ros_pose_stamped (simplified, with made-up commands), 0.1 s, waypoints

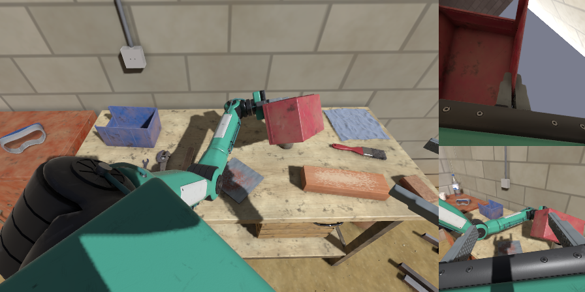R 481 -30 449, 11 99 -7, 98 -10 19, 110. L 791 350 243, 61 -74 28, 31 56 77, 3. Camera 114 56 719, 49 48 -73, 69 -72 0
right_pose: {position: {x: 0.4809, y: -0.0303, z: 0.4493}, orientation: {x: -0.497, y: -0.537, z: -0.549, w: 0.403}}
right_gripper: {position: 0.1100}
left_pose: {position: {x: 0.7914, y: 0.3504, z: 0.2431}, orientation: {x: 0.471, y: 0.370, z: 0.023, w: 0.801}}
left_gripper: {position: 0.0029}

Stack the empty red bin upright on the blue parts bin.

right_pose: {position: {x: 0.4806, y: -0.0301, z: 0.4497}, orientation: {x: -0.497, y: -0.537, z: -0.550, w: 0.403}}
left_pose: {position: {x: 0.7894, y: 0.3563, z: 0.2562}, orientation: {x: 0.476, y: 0.372, z: 0.026, w: 0.797}}
left_gripper: {position: 0.0001}
